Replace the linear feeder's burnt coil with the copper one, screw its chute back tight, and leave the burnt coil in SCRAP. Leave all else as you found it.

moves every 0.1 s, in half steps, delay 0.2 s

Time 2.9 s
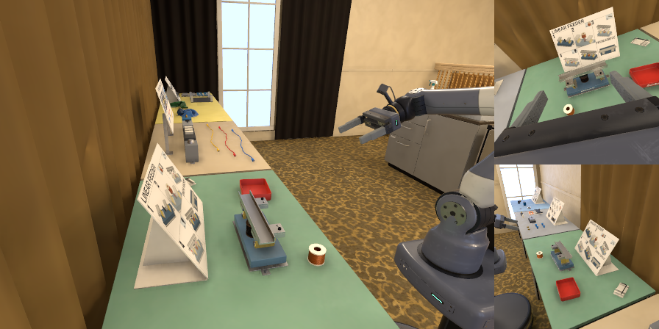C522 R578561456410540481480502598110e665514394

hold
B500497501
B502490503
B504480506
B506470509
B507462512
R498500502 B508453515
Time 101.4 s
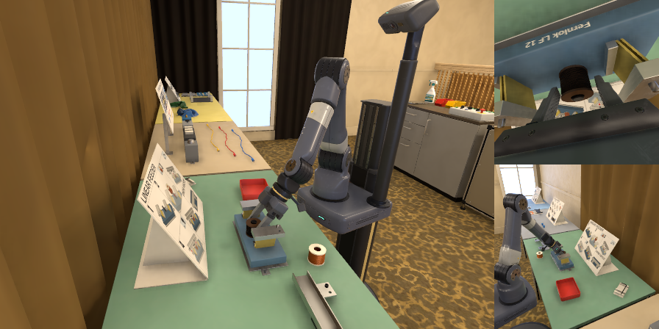C522 R507634442442580486524500403062e569518490

R500498502500500500490
R500498502500500500490
R500492502500500500490
R500482502
R502468502
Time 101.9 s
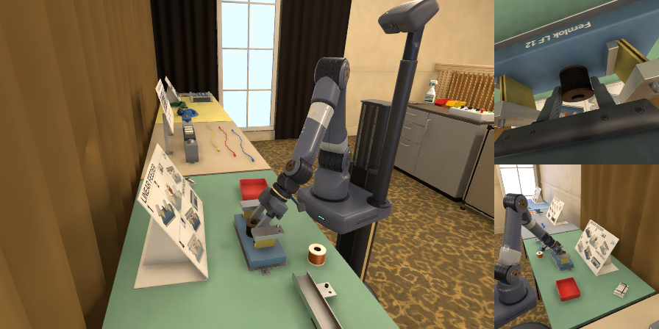C522 R507634442442580486524500403050e569518490

R502454502
R502436502
R500420502
R501418514498498502500
R504424534498492502500
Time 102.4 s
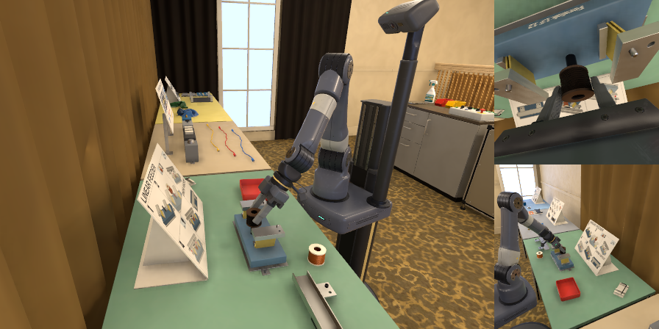C522 R507622442442580486524500403050e573515497

R506434563500486500500
R506454585500482500500
R508468595500478500500
R508478595502478500500
R508484591502480502500
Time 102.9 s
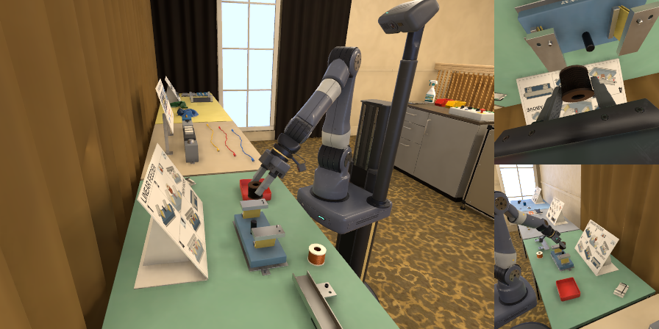C522 R508606456444580479535499406050e586510517

R509496579502482500500
R507504573502482500500
R506512567502484500500
R506516567502484500500
R506516567502484500500
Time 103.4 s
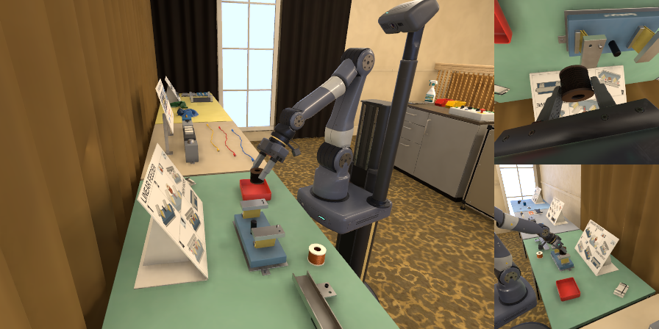C522 R510605478448580469551500414050e602511528

R507518571500482500500
R507520577500482500500
R506522585502480502500
R510526591502478500500
R510528595502476500500
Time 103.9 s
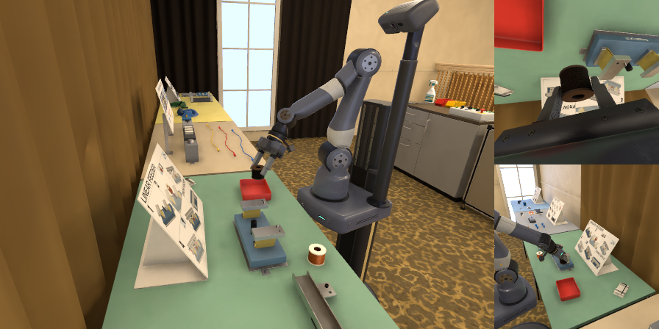C522 R512610497454580461564499423050e606511523

R510530599502476500500
R511530599500476500500
R513532603500476498500
R510528589502478498500
R509522571502482500500
